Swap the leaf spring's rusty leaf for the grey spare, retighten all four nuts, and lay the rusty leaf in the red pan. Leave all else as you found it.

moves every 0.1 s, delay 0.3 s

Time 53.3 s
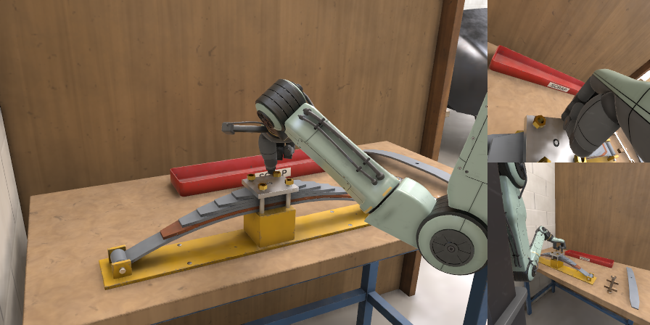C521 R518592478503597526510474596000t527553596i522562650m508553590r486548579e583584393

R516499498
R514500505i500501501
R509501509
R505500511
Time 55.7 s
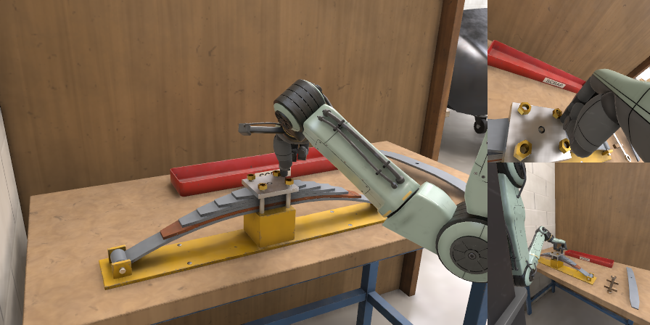C521 R526592479503597525510474596000t527552597i523557649m508553590r486548579e588585391

R486500502
R485500497i499501500
R488500492
R491500489
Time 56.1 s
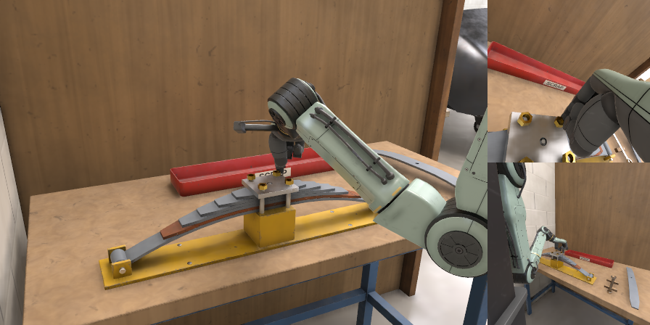C521 R523592482503597525511474596000t527552597i523559649m508553590r486548579e584584393

R495500485
R500500483i500497499
R508500486
R516500490i500498500
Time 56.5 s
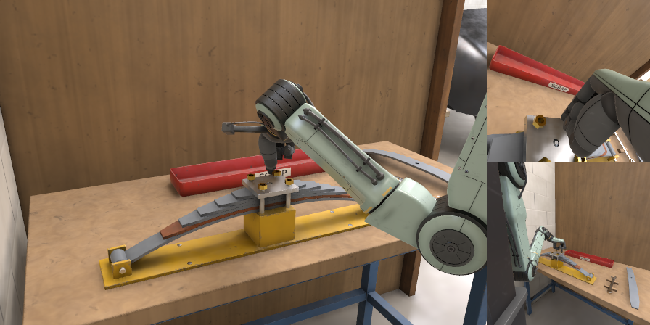C521 R518592478503597526510474596000t527553597i523559649m508553590r486548579e583584393

R517500497
R514500504
R511501509
R509501510
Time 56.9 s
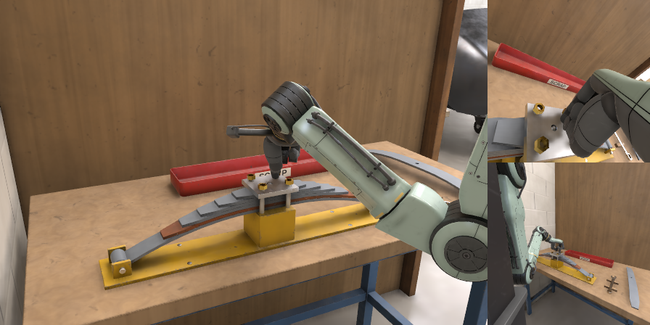C521 R523592474503597526510474596000t527553597i523556648m508553590r486548579e588585390

R507500504i500501501
R505499498
R503500497i500501500
Ri500501500
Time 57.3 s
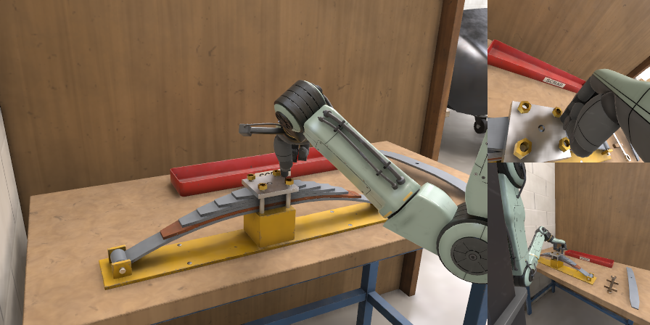C521 R527592477503597525510474596000t527553596i523557649m508553590r486548579e589585390

hold
hold
R494499507
R488498513
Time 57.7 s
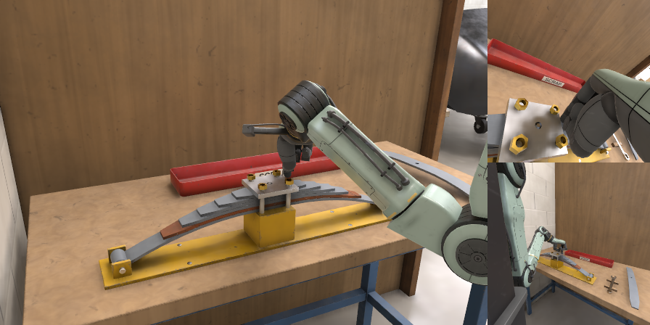C521 R528592476503597526510474596000t527552597i524556648m508553590r486548579e590585389

R487499512
R488500507
R487500502i499502501
R486500497
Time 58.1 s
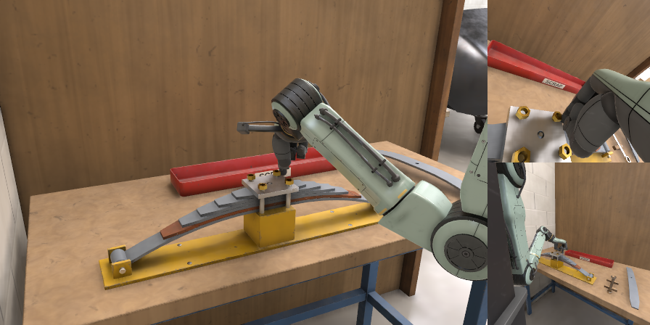C521 R525592480504597526511474596000t527552597i523558649m508553590r486548579e586584392

R488500492
R492500489i500497499
R496500486i501495498
R500500484i501493498
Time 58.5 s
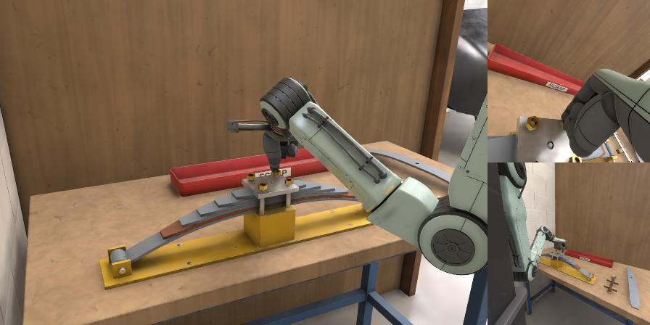C521 R520592480503597526511474596000t527553597i522562650m508553590r486548579e583584394

R508501485
R514500490i500499500
R515500499i500501500
R513500506
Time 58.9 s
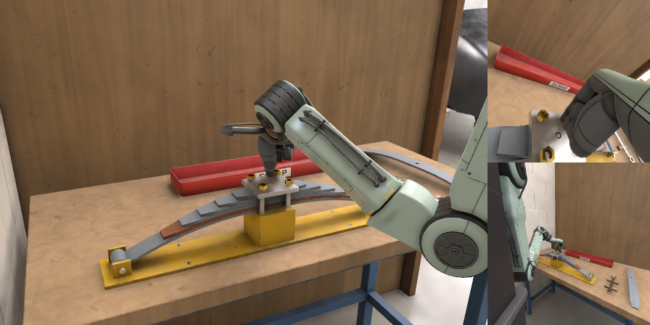C521 R519592475503597526510474596000t527552597i523556649m508553590r486548579e585584392

R509500509i500501500
R505500511i500500501
R501500512
R497500512
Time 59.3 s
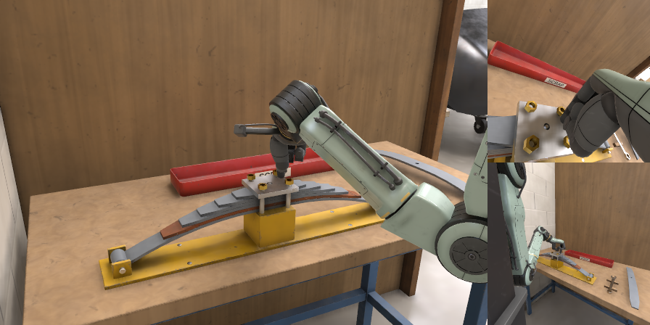C521 R525592476503597525510474596000t527553596i524554647m508553590r486548579e588585390

R492500510i499505502
R488500506i499504501
R487500501
R488500497
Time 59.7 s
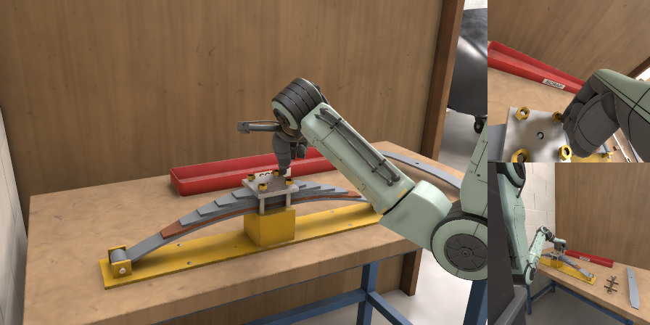C521 R525592481503597525511474596000t527552597i523558649m508553590r486548579e586584392

R489500494i500498499
R490500491i501496499
R495500485i501495499
R502500481i501495499
